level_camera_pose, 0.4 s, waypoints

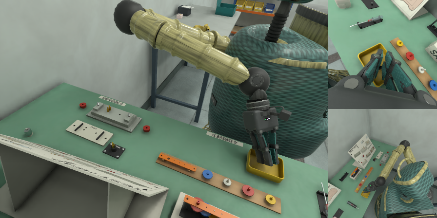R 334 459 339, 21 74 -64, -95 0 -32, 9. Camera 1329, 4 64 76, 100 -6 0
R583615335521574436405500468009

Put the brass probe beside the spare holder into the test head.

R583614335521574436405500468028
